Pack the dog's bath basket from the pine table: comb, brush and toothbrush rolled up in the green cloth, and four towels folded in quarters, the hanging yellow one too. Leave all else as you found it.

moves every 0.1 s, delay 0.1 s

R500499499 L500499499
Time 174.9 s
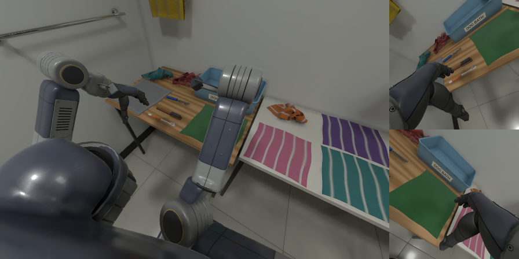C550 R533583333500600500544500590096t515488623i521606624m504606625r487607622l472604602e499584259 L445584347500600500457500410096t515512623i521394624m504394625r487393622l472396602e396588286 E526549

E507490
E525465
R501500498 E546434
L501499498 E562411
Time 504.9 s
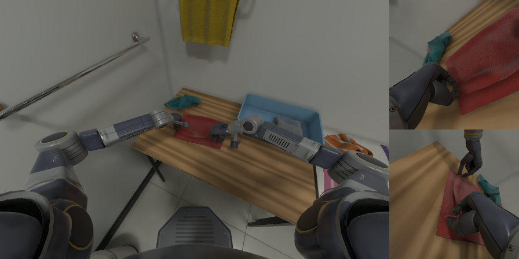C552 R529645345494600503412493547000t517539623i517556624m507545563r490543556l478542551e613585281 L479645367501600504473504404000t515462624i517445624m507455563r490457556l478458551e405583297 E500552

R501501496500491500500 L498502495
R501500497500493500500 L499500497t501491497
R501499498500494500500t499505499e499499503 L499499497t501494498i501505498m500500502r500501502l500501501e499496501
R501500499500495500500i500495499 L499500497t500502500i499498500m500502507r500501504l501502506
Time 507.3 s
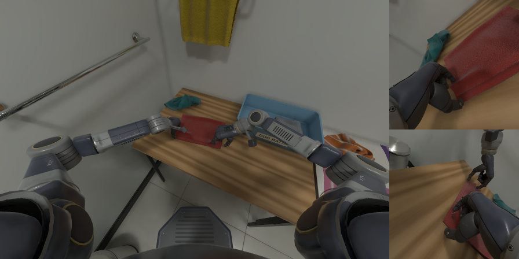C552 R536644340493600500401493509030t515516624i515578626m506543574r490540566l478540559e613587280 L477645360501600504473504404031t515485624i515422626m506456574r490460566l478461559e401584293 E500552

R502473498500503500500i500504500 L497475495504500499500
R500478499500504500500t500497500 L497477497505500499500e493492497
R498484502500504499500 L495479501507498498500
R496487505500504499500i500501500 L493481505508496498500
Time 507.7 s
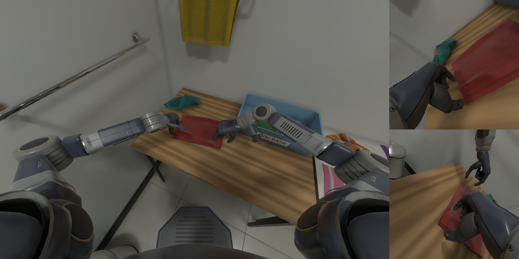C552 R536634340493600501401493515036t515512624i515582626m506543574r490540566l478540559e615582280 L475635360503599511473512404032t515485624i515421626m506456574r490460566l478461559e398581291 E500552

R492490510500504499500e496489513 L490483509508496498500
R489491516500505499500t501499500i500501500 L487483514509496498500
R486493521500505499500t500499500 L484484519509495498500
R483494525500504499500t500498500i500501500 L482485523509495498500
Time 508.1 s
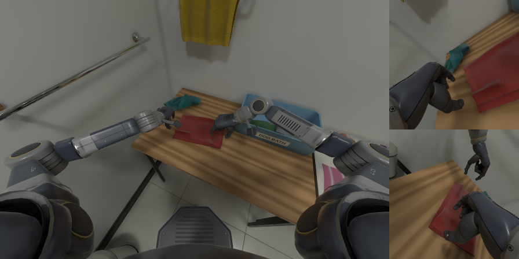C552 R533630346495600501402495521037t515511624i515583626m506543574r490540566l478540559e614578284 L471627365505597524480525405032t515485624i515421626m506456574r490460566l478461559e395582287 E500552

R480495529500504499500 L480486527509496498500e497500496
R480497529500505499500t500499500 L479488528509496498500e498499498
R487498518 L487493518e500501499
R495498506 L496497505502499500500e501502500
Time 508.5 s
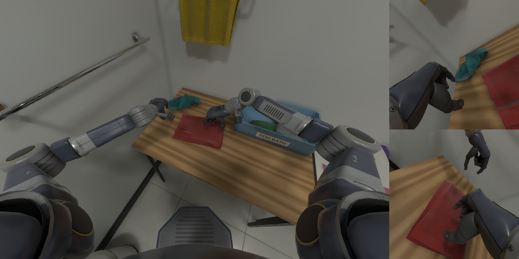C552 R525628358496600500404496528039t515509624i515584626m506543574r490540566l478540559e606575295 L462622377505593536487537408032t515485624i515421626m506456574r490460566l478461559e394583285 E500552

hold
hold
hold
hold
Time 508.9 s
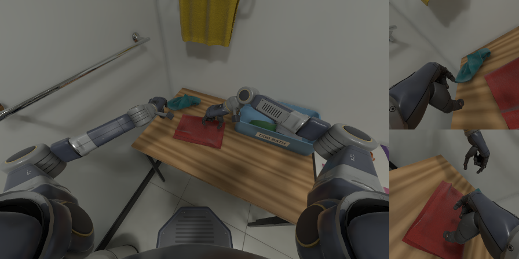C552 R524628358496600501404496528039t515509624i515584626m506543574r490540566l478540559e604575297 L462621378505593537487538408032t515485624i515421626m506456574r490460566l478461559e394583285 E500552

R490510507500500499500
R480519515500499499500
R477521517
R480519515e475505516
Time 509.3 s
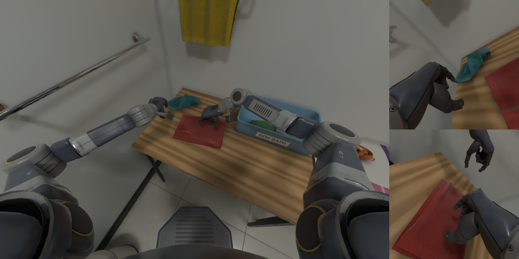C552 R519633363497600500404497527039t515509624i515584626m506543574r490540566l478540559e599577300 L462622378505593537487537408032t515485624i515421626m506456574r490460566l478461559e394583285 E500552

R484517511500499499500
R489514508
R493512504
R497511502
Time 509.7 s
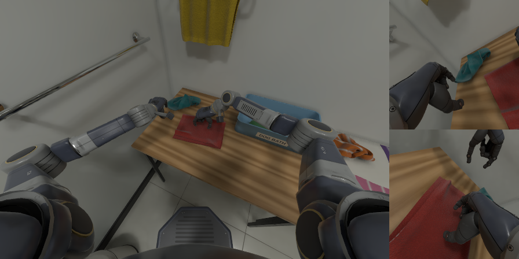C552 R513641368498600500403498526039t515509624i515584626m506543574r490540566l478540559e590579306 L462622378505593537487537408032t515485624i515421626m506456574r490460566l478461559e394583285 E500552

R499510501
R499510500
R499509499
R499507500
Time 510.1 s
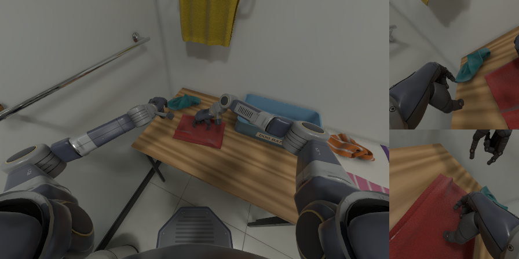C552 R512646368498600500403498526039t515509624i515584626m506543574r490540566l478540559e587582306 L462622378505593537487537408032t515485624i515421626m506456574r490460566l478461559e394583285 E500552

R499505500
R500504499
Ri500501500
Rt500501500
hold
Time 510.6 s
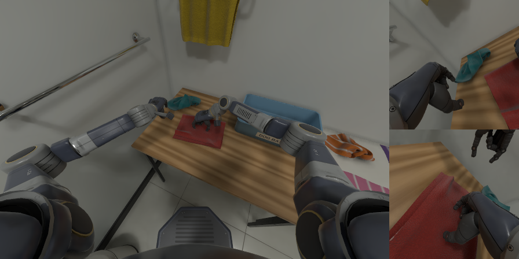C552 R511647369498600500403498526040t515509624i515583626m506543574r490540566l478540559e586584306 L462622378505593537487537408032t515485624i515421626m506456574r490460566l478461559e394583285 E500552

hold
Rt500503500i500498500
Rt500508500i500492500m500500498r500500498l501500499
Rt501514499i501487499m500500497r500500497l501500497
Rt501515499i501487499m500500497r500500497
Rt501514498i501488498m500500497r500500497l500500498
Rt500509499i500493499m500500497r500500497l500500498
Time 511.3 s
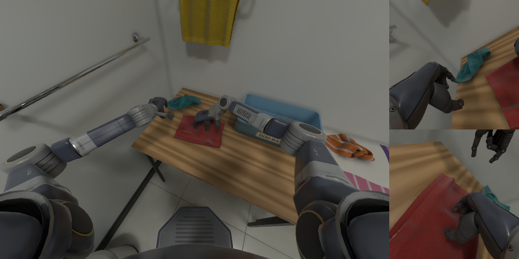C552 R511647369498600500403498526025t515518624i516573625m506543571r490540564l479540557e586584306 L462622378505593537487537408032t515485624i515421626m506456574r490460566l478461559e394583285 E500552

Rt500504500i500497500r500500498
Rt500498501i500503501m500500502r500500501l500500501
Rt499493501i499508501m500500502l500499504
Rt500492501i499509501m500500502r500500502
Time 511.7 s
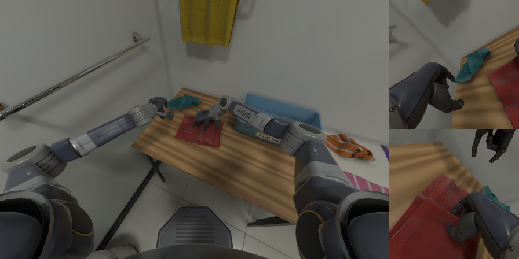C552 R511648369498600500403498526016t515524623i516568625m506543569r490540561l479540555e586584306 L462622378505593537487537408032t515485624i515421626m506456574r490460566l478461559e394583285 E500552

R501502499t500491501i499509501m500500502r500500502l500500502
Rt500492501i499507500m500500504r500500502l500500501
Rt500493501r500500502
Rt500494501i500504500
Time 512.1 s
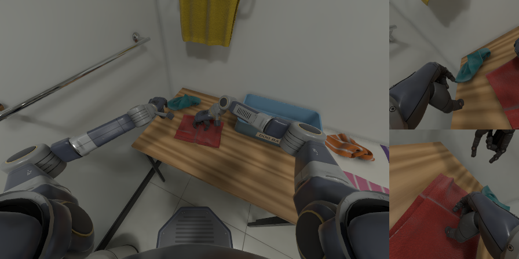C552 R511647369498600500403498526027t515518624i515577625m506543572r490540564l478539559e586584306 L462622378505593537487537408032t515485624i515421626m506456574r490460566l478461559e394583285 E500552

Rt500503500i500498500
Rt500509499i501491500m500500498r500501499l501501499
Rt501514498i502486499m500500497r500500497l501500497
Rt501514498i502487498m500500497l501500497
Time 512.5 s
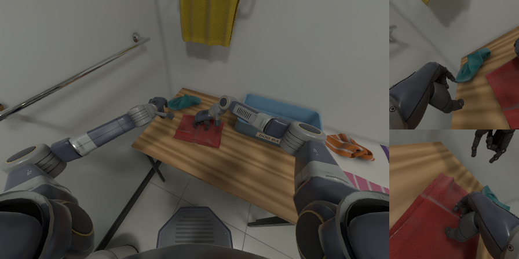C552 R511647369498600500403498526024t515520624i515575625m506543573r490540565l479539559e586584306 L462622378505593537487537408032t515485624i515421626m506456574r490460566l478461559e394583285 E500552

Rt501513498i501489498m500500497r500500497l501500497
Rt500507499i500495499m500500497r500500497l501500498
Rt500506499i500495499m500500497r500500497l500500498
Rt500503500i500497500m500500497r500500497l500500498
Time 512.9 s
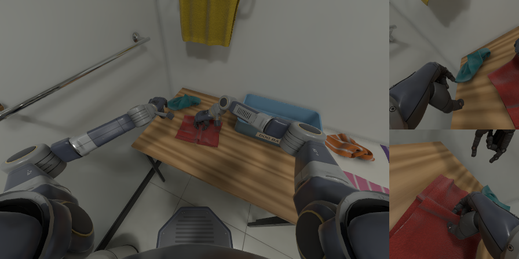C552 R511648369498600500403498526008t515531623i516565624m506543569r491540561l479539555e586584306 L462622378505593537487537408032t515485624i515421626m506456574r490460566l478461559e394583285 E500552

Rt500506499i500494499m500500497l500500498
Rm500500497r500501498l500501498
Rt501509498i501492498m500500497
Rt501509498m500501498r499501499l500501499
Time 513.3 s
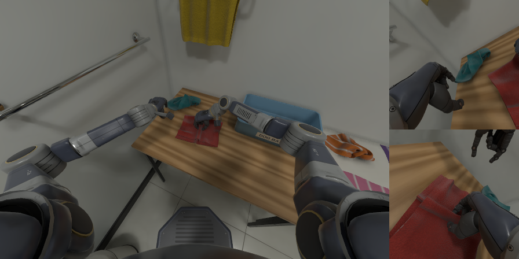C552 R511648369498600500403498526006t515532623i516563624m506543565r491540558l479540553e586584306 L462622378505593537487537408032t515485624i515421626m506456574r490460566l478461559e394583285 E500552

Rt501509498i501493499m500501498r499501499l500501499
Rm500501499
Rt501508498i501493499m500501499r500501499l500501499
Rt501509498i501492498r500501499
hold
Rt501510498r500502499
R501503499500500500500t501510497i501492498
hold
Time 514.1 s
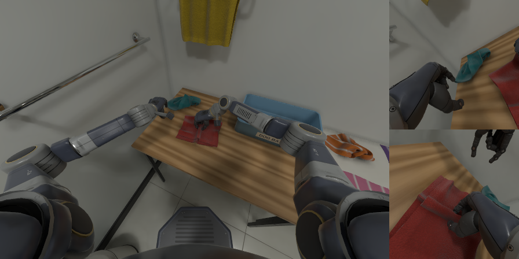C552 R511647369498600500403498526003t516535624i516560624m506545563r490543556l478542551e586584306 L462622378505593537487537408032t515485624i515421626m506456574r490460566l478461559e394583285 E500552

hold
Rt501510497i501491497
R501503499500500500500
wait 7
R501500498
R501496498
R501493499
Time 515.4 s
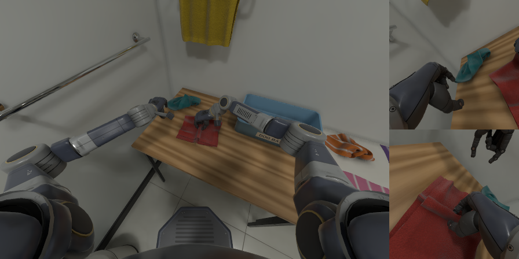C552 R511647369498600501403497526002t516536623i516560624m506545563r490543556l478542551e587584306 L462622378505593537487537408032t515485624i515421626m506456574r490460566l478461559e394583285 E500552

R500490499
R500488499
R501486499e503491502
R501484499e503490502
